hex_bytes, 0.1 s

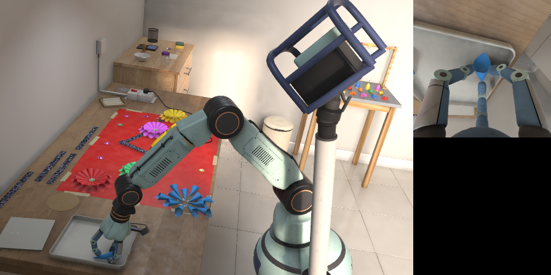R -195 947 979, -21 98 -3, -38 -11 -92, 32, tips 0 -24 147, 18 11 146, -23 13 147. Base. Camera 1722, 6 45 89, 99 -13 0

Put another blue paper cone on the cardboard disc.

800800800800800800CB08008008007F27FA802800800800800800800
